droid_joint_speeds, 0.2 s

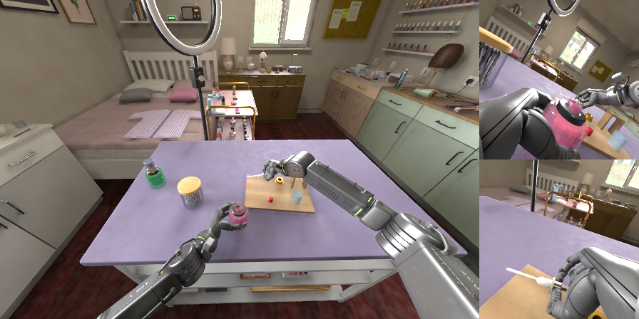R joints 58 36 -60 85 55 -51 52, 654 -105 35, 1 46 -89, 100 2 2, 3, tips 14 27 90, 17 48 92, 5 37 54, -8 34 48, -18 34 44. L joints 5 32 -44 125 -24 -29 126, 460 1 47, 34 -91 -22, -94 -33 -10, 56, tips 13 -5 104, 17 -74 105, 4 -74 105, -11 -74 102, -23 -71 91. Torso joints 700. Base. Camera 160 3 520, 78 0 -62, 0 -100 0

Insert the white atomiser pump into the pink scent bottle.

[0.24, 0.09, -0.14, 0.34, -0.18, -0.21, -0.09, 1.00, 0.002, -0.007, 0.005, -0.001, 0.007, 0.005, 0.000, 0.000, 0.000, 0.000, 0.000, 0.000, 0.000, 0.000, 0.000, 0.00, 0.00, 0.00, 0.00, 0.00, -0.01, 0.00, 0.48, 0.000, 0.000, 0.000, 0.000, 0.000, 0.000, 0.000, 0.000, 0.000, 0.000, 0.000, 0.000, 0.000, 0.000, 0.000, -0.001, 0.000, 0.000, 0.00]
